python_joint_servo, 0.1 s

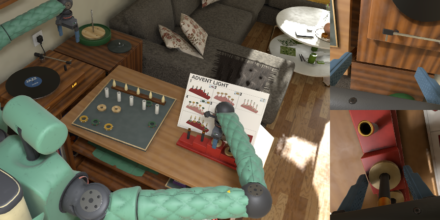R joints 111 64 -114 103 -83 83 -55, 752 -450 97, 0 0 -100, 100 4 0, 62. L joints 110 57 -97 76 98 -102 20, 860 544 290, 0 0 -100, 0 100 0, 110. Torso joints 495. Camera -398 -708 1361, 66 32 -69, 49 -87 6
right.servo_j([1.939, 1.125, -1.990, 1.803, -1.442, 1.448, -0.969])
right.gripper.move(0.062)
left.servo_j([1.927, 0.991, -1.694, 1.333, 1.717, -1.780, 0.345])
left.gripper.move(0.110)
torso.move(0.495)

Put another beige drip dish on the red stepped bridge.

right.servo_j([1.943, 1.124, -1.986, 1.804, -1.439, 1.454, -0.967])
